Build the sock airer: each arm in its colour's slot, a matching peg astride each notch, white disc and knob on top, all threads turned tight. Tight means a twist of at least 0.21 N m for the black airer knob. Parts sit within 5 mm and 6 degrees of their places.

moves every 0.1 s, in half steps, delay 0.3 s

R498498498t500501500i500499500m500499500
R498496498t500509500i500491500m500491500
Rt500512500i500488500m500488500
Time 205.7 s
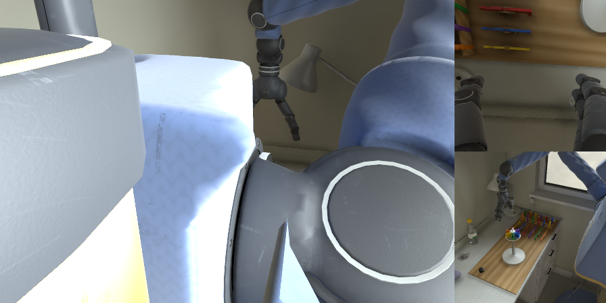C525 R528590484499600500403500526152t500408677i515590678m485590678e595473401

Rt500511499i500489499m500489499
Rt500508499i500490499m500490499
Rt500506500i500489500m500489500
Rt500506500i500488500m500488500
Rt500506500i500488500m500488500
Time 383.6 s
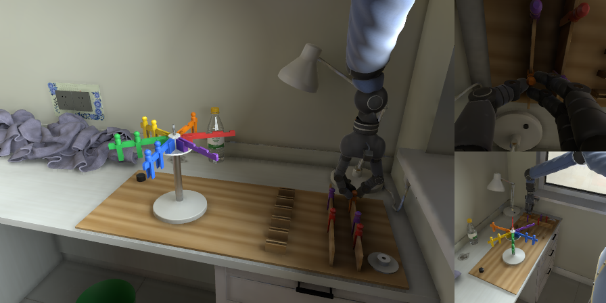C525 R587619446499600500403499526001t500486675i515515678m485504675e546477358

R482402502
R459396509e502454491
R436404515498502502500e500454498
R419412520
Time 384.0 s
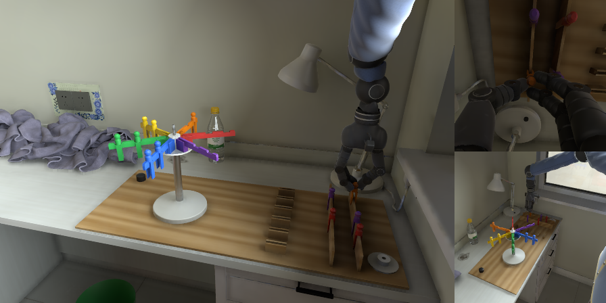C525 R587610446500600500403500526001t500486675i515515678m485504675e547472354

R411420522
R409424525497502503500
R407426523
R403426526e489470523
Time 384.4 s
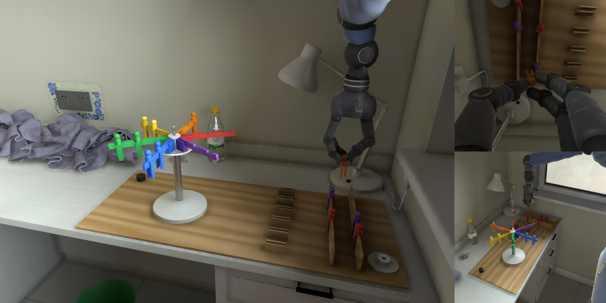C525 R575589449499600501404499527001t500486675i515515678m485504675e549462349

R401428524498502502500e487468525
R399430525497502505500t500507498i500489496
R397434525497502505500
R397440525e482478539
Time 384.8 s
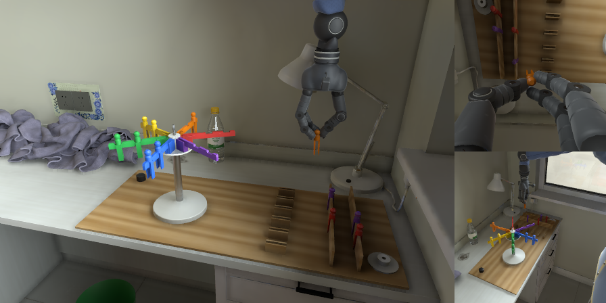C525 R554572454499600500404499528001t500486675i515515678m485504675e548453350

R397444527497502503500e475458545
R394448528e472454547
R387456527499502504500e466448551
R387470527499502504500e465458553
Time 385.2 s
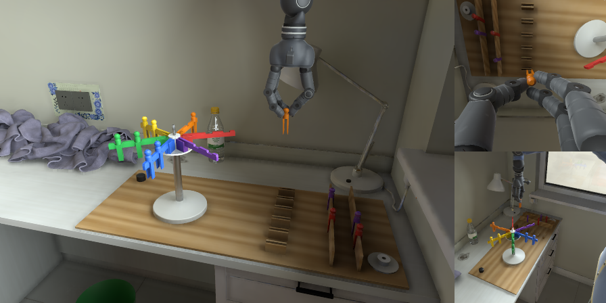C525 R535561459497600498404498529000t500487676i515515678m485504675e546449354

R385480528498502502500e466474557
R385492528498502502500t500505498e468494558
R383496528e467500561
R385498528498502502500e465504561
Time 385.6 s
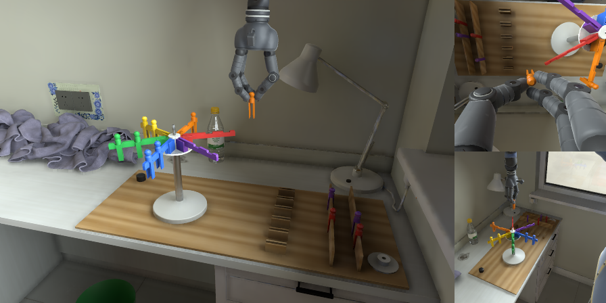C525 R510552466495600497405497531000t500487676i515515678m485504675e537436367

R385498528e463506562
R393508524498500502500e464508557
R406518521e467514553
R443530513500500502500e481522535
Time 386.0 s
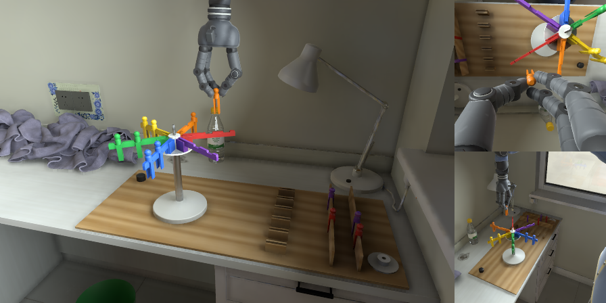C525 R486552472495600496405496532001t500486676i515515678m485504675e529436380

R474534504e494526518
R494522499500502502500e501520506
R498506498e502512502
Re502504500
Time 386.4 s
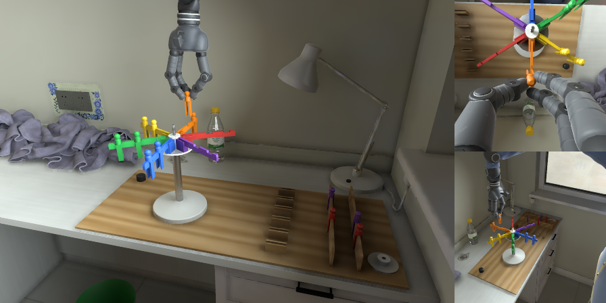C525 R470556476494600495405496532001t500486676i515515678m485504675e524437388

hold
hold
R498502500498498502500
R498508502497498503500
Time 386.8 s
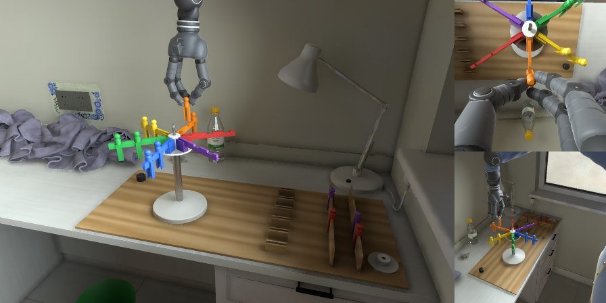C525 R469559476493600496406495533001t500486676i515515678m485504675e524439389

R498512500497500503500
R498514498
R498520498500498500500
R495526497500496500500
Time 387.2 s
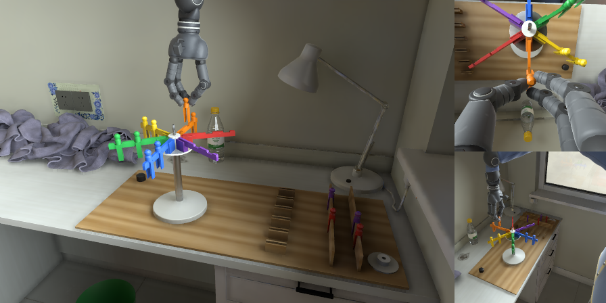C525 R469560477492600494405494532001t500486676i515515678m485504675e524440389

R495534497500494500500
R495538497502494500500
R495532497502494500500
R497522497500494500500i500488495
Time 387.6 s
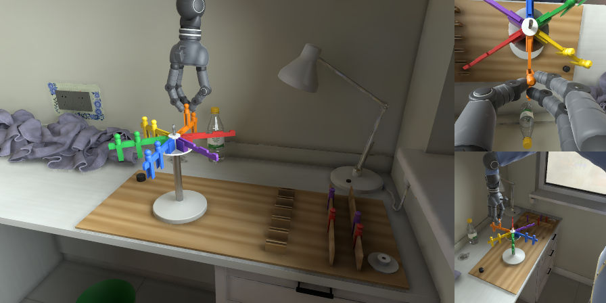C525 R469565477491599493405494531001t500486676i515515678m485504675e524443391

R497514497500494500500
R498508498500494500500e497502505
R498502498
hold
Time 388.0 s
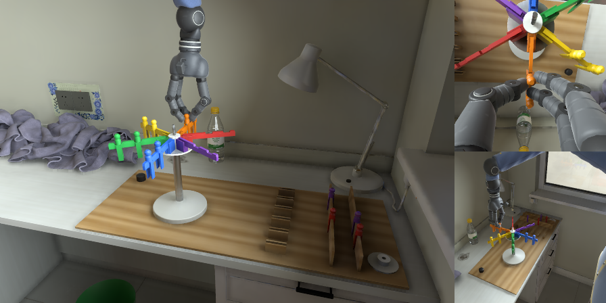C525 R469572477491599493404494527001t500486676i515515678m485504675e524447392

Rt500506498i500488495m500499500
hold
Rt500505498i500491496
Rt500502499i500497499
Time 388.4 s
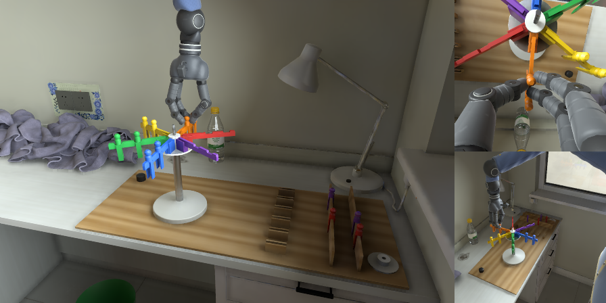C525 R469573477492599493403494524000t500486676i515515678m485504675e523446393

Rt500499500i500501500m500502500
Rt500498500i500502500m500503500
Rt500497500i500503500m500505500
Rt500496500i500504500m500505501
Rt500492500i500506500m500513502
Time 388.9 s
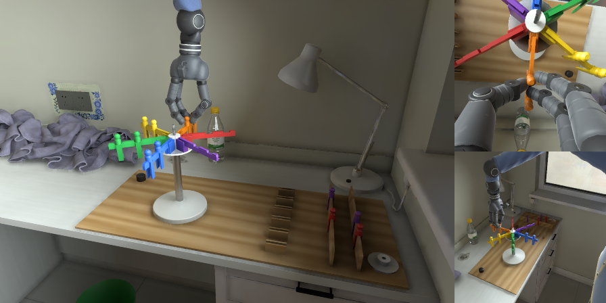C525 R469574477491599493403493524002t500486676i515516678m485504675e523446393

Rt500494501i500504500m500513503
Rm500511502
hold
R498494498t500499500
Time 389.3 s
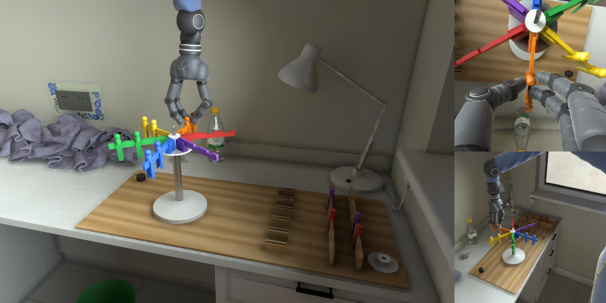C525 R469574477491599493403493524013t500480676i515520678m485511676e523446393

R498474498
R502452498m500501500
R528440489
R559440480502500498500
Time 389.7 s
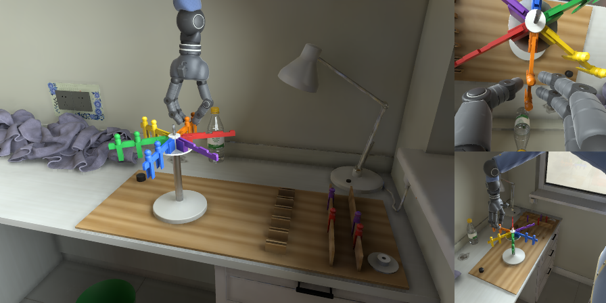C525 R469573477491599493403493524023t500477677i515522678m485522678e523446393

R588456472e533478447
R606476468e535488445
R612492469502502498500e537502445
R612500469e535510447
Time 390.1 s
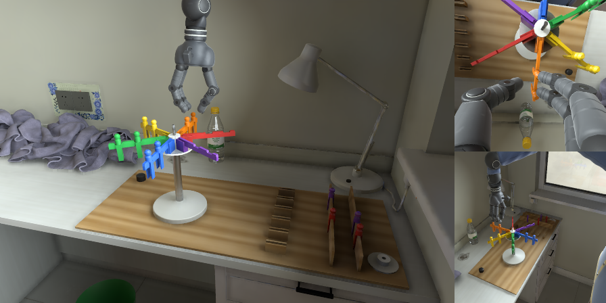C525 R478562474492600494403494524024t500476677i515523678m485522678e529440383

R608510469501500496500e530510452
R608520469501500496500e527516457
R604528470503500495500e527522457
R604538468e525528464
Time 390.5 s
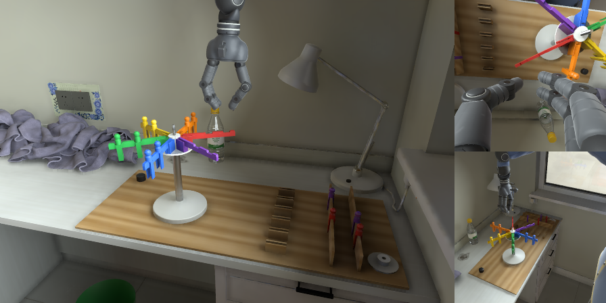C525 R499560469493600495403494525024t500476677i515523678m485522678e535440373

R600546469503502495500e522530468
R598552472503502495500e519532473
R594556473503500495500e516534478
R592560473503500495500e513538485
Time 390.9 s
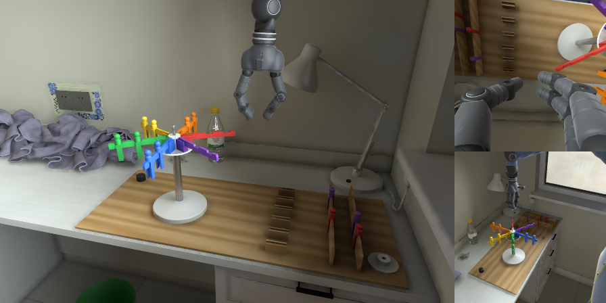C525 R522567463494600496403495524024t500476677i515523678m485522678e541443363

R588562474e511540487
R588566472503502495500e510542490
R586570474e507542494
R583572475503500495500e504546501
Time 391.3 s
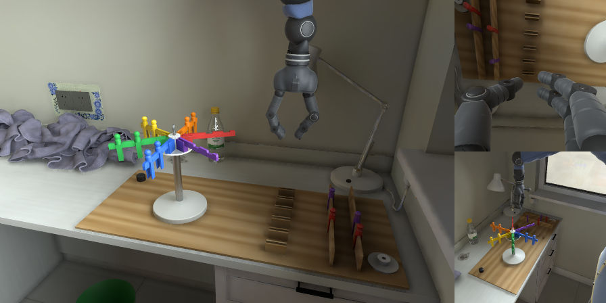C525 R546582457497600498403497525024t500476677i515523678m485522678e545452357

R573574477e506564499
R559574480e503570505
R540562487
R519542494
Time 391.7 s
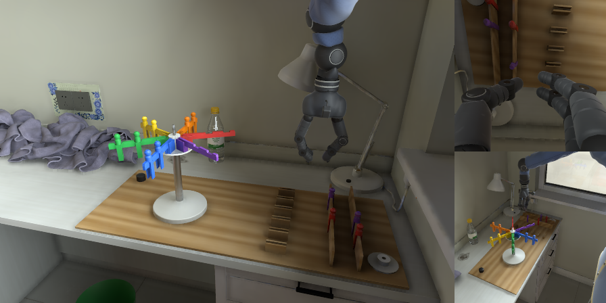C525 R563595452498600499403498526024t500476677i515523678m485522678e546458356

R503522495
Re501530496
Re501524496
Re500522498
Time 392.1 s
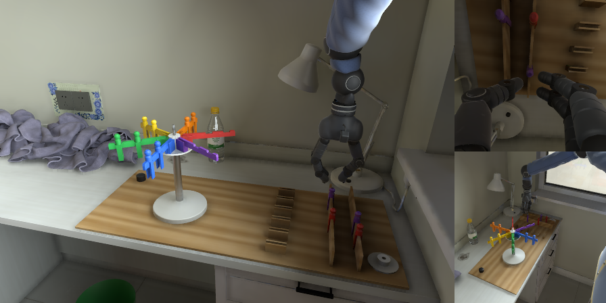C525 R572609450499600499403499526024t500476677i515523678m485522678e546468357

Re498518502
Re497516503
Re498516502
Re498516502
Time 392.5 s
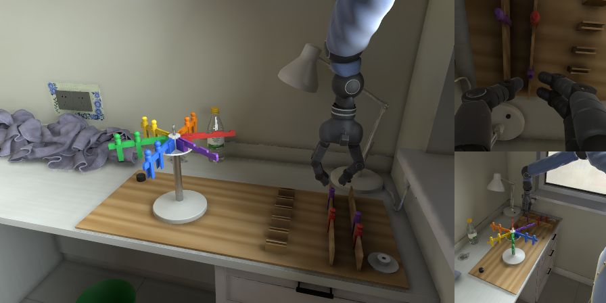C525 R573610449499600500403499526024t500476677i515523678m485522678e547470356

Re498516502
R498506498
R498522498502502500500e497536505
R498536498e497550507
R499538496
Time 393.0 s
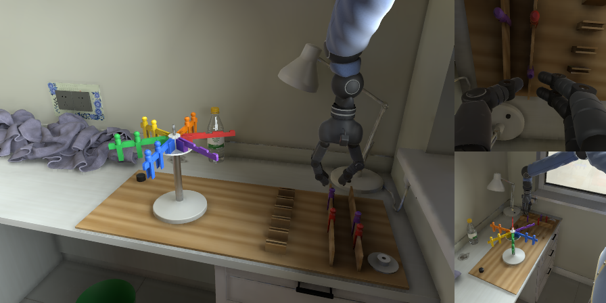C525 R572610449499600500403499526024t500476677i515523678m485522678e547470356

R496526501
hold
hold
R497494497
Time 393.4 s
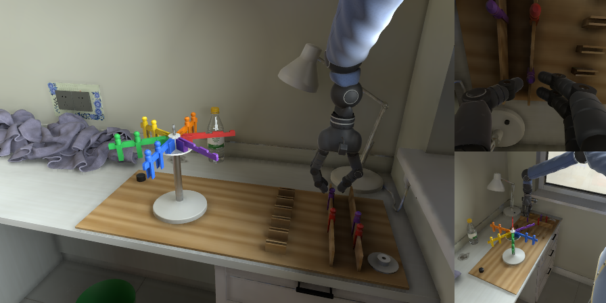C525 R573617449499600500404499526024t500476677i515523678m485522678e547476356

Rt500505500i500494500m500496500
hold
Rt500505500i500494500m500496500
Rt500505500i500494499m500496500
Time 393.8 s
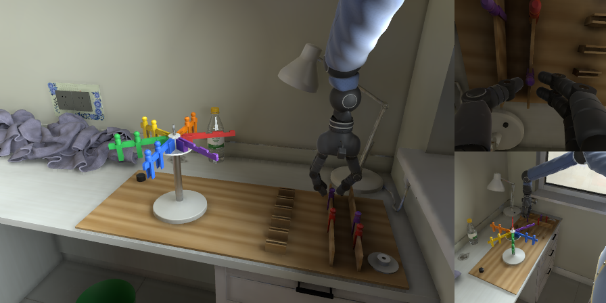C525 R572619450499600501404499526024t500476677i515523678m485522678e546477357

Rt500505500m500496500
Rt500504500i500497500m500496500
Rt500501500i500499500m500501500
Rt500504498i500495498m500498499
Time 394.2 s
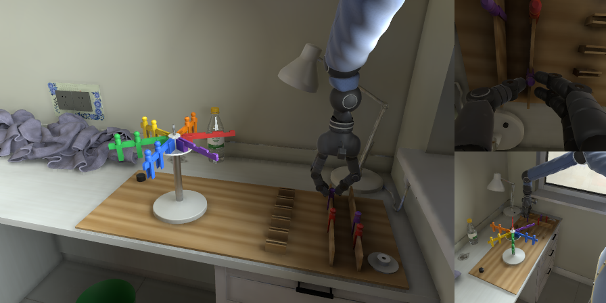C525 R572619450499600501404499526012t500482677i515516678m485518678e546477357

Rt500508496i500492497m500495498
Rt500510495i500491496m500493497
R498496498t500509496m500495498
Rt500509496i500490496m500497499
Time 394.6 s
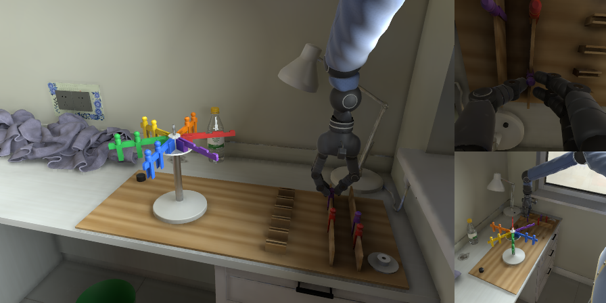C525 R572619450499600501404499526007t500485676i515515678m485514677e546477357

Rt500509497
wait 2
R498472498
R496446499
R491418498500498500500
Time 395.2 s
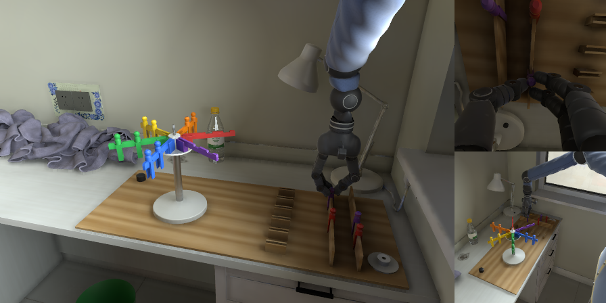C525 R572619450499600501404499526003t500486676i515514678m485508675e546477357

R483402496498496500500
R466394493498490500500e505450485
R443400492498482500500
R426402490498476500500
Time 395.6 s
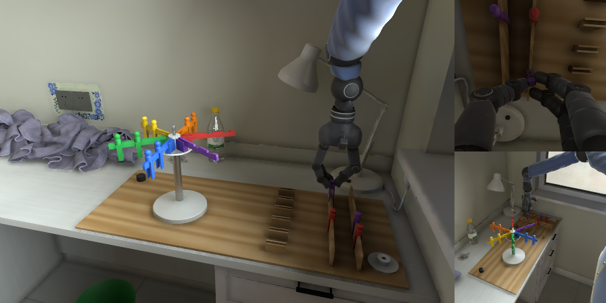C525 R572607450499600501403499525002t500487676i515515678m485508675e549470351

R420408489498474500500
R415414488497472503500
R411416487497468503500e499464494
R407420486497466503500e497462497
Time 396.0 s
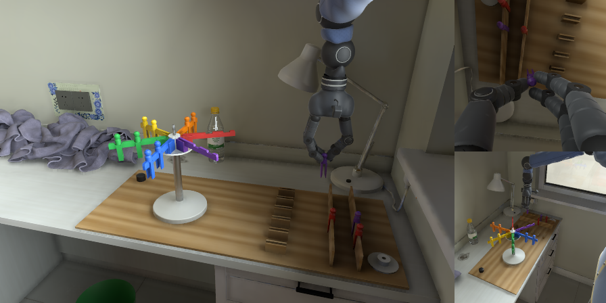C525 R562589448500600501401499515002t500487676i515515678m485508675e550462346

R403422487497464503500
R400428486497464503500
R398432486497462503500
R395440487497464503500e491474516
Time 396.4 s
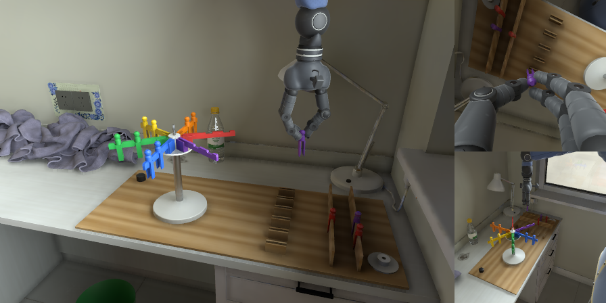C525 R544571446499600500400499492002t500487676i515515678m485508675e551454341

R390448486497466503500e490476521
R384458485499466504500e489480523
R383472483497468505500e488478527
R380486484497470503500e482462537
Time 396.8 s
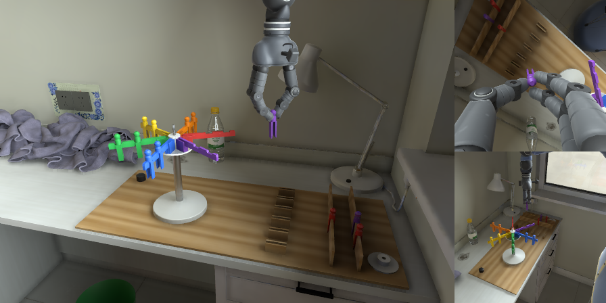C525 R524557443499600498406498466002t500487676i515515678m485508675e550448341

R380498484498472502500e477464544
R386512485498476502500e481482543
R400522484499482504500
R430530489499490504500
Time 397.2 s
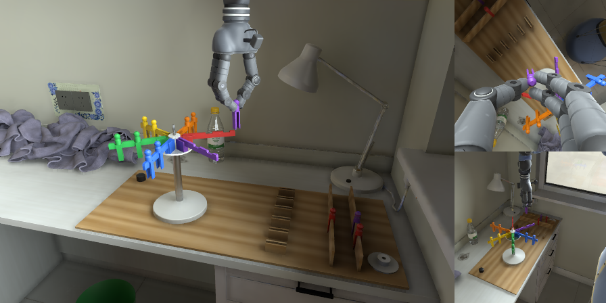C525 R500551439498600497416497445002t500487676i515515678m485508675e547441347

R459534493498496502500
R483522498
R493506497
hold
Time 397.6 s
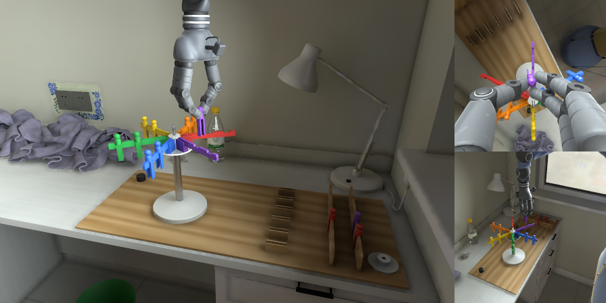C525 R480556437498600496424496435002t500487676i515515678m485508675e543439356

Rt500507497i500488495
hold
R498502498500500502500
R499506496
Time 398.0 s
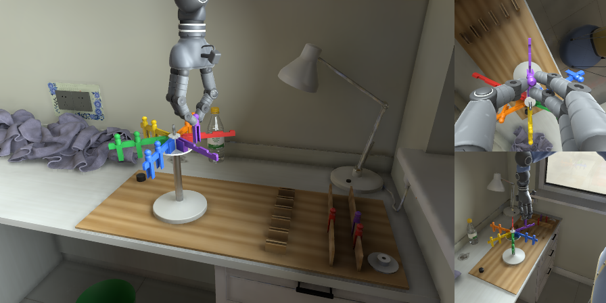C525 R478559437497600496425495434002t500487676i515515678m485508675e543440358

R499510496
R498514498
R498522498500498500500
R496528499500496500500
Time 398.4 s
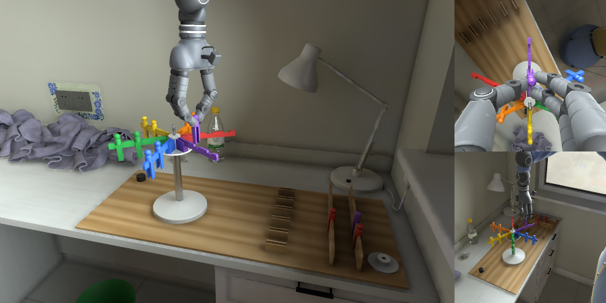C525 R478560436496600496425494434002t500487676i515515678m485508675e543441357

R496534499500494500500e500514508
R496536499500494500500
R495530497500494500500
R495522497502494500500
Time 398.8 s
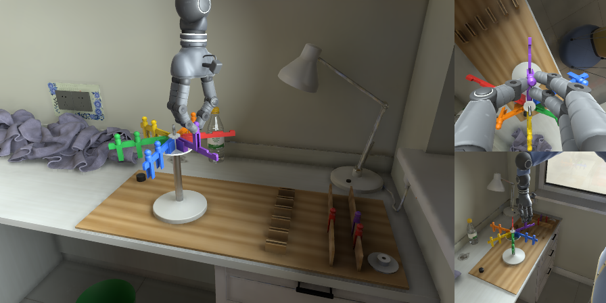C525 R478565436496600496426494433002t500487676i515515678m485508675e543444358

R498514498502494500500
R498510498500494500500
hold
hold
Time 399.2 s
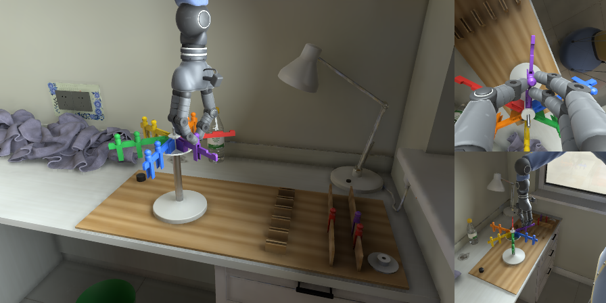C525 R478572436496600495429494430002t500487676i515515678m485508675e543446360

hold
Rt500503499i500494498
Rt500501500i500499500
Rt500499500i500501500m500502500
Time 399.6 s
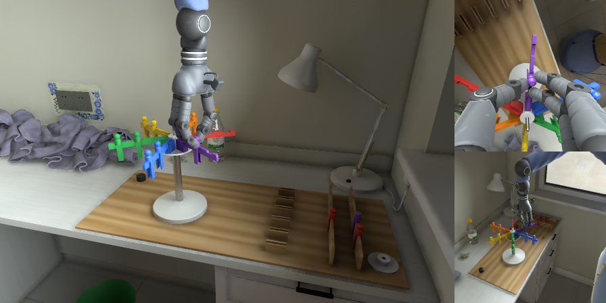C525 R478573436496600495431494428002t500487676i515515678m485508675e543447361

Rt500497500i500503500m500503500
Rt500496499i500503499m500505500
Rt500492499i500507499m500508501
Rt500493500i500505500m500509502
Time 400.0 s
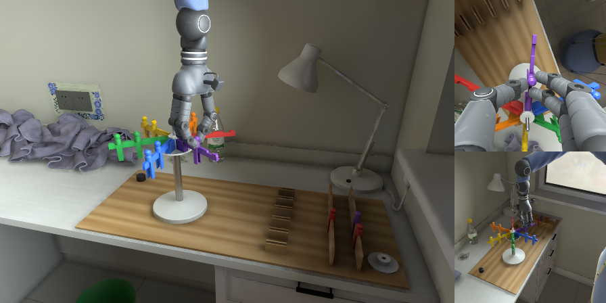C525 R478573436496600495431494428004t500486676i515517679m485509675e543447361

Rt500495501i500503500m500508502
Rm500505502
Rm500503501
R498484498m500502501
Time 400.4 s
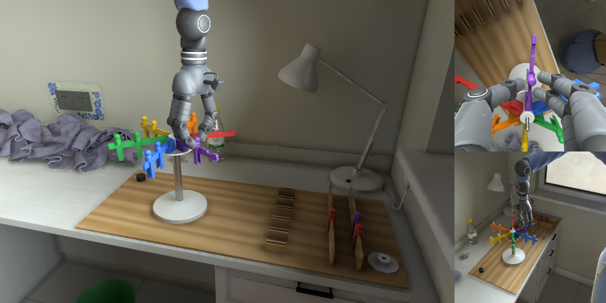C525 R478573436496600495431494428020t500478676i515523678m485518676e543447361

R496460499
R513440495502504500500
R547434489502510498500e515474449
R582448483500516498500
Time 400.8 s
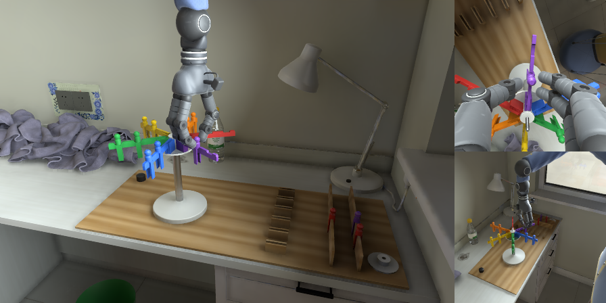C525 R478573436496600495431494428023t500476677i515523678m485522678e543447361

R607474482500522498500
R616504480500528498500
R618526479499534496500e524528435
R615538482499536496500e519528447
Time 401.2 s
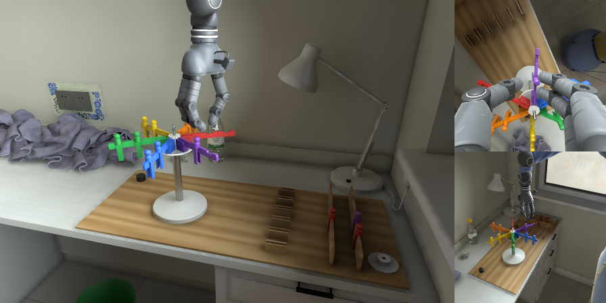C525 R487561435497600496426495433024t500476677i515523678m485522678e546442351

R611544481501538496500e517532449
R608548480501540496500e515536456
R608552480501540496500e512532462
R607554482503540495500
